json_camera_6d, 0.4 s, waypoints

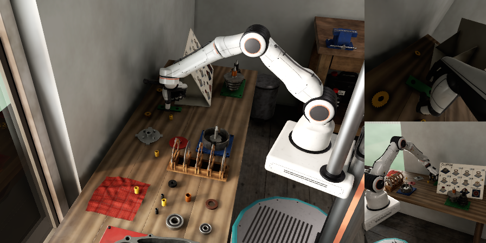R -64 -81 1769, -5 79 62, 19 -60 78, 27, tips 24 33 154, 24 100 156, 9 62 105, -14 57 94, -31 56 84. Base. Camera 1008, 1 -81 -59
{"arm": {"position": [-0.064, -0.081, 1.769], "rotation": [-0.981, -0.154, 0.121, 0.190, -0.600, 0.777], "gripper": 0.027, "thumb": [0.024, 0.033, 0.154], "index": [0.024, 0.100, 0.156], "middle": [0.009, 0.062, 0.105], "ring": [-0.014, 0.057, 0.094], "little": [-0.031, 0.056, 0.084]}, "base": [0.000, 0.000, 0.000]}

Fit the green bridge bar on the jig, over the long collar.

{"arm": {"position": [-0.065, -0.063, 1.786], "rotation": [-0.983, -0.145, 0.116, 0.180, -0.595, 0.783], "gripper": 0.027, "thumb": [0.024, 0.033, 0.154], "index": [0.024, 0.100, 0.156], "middle": [0.009, 0.062, 0.105], "ring": [-0.014, 0.057, 0.094], "little": [-0.031, 0.056, 0.084]}, "base": [0.000, 0.000, 0.000]}
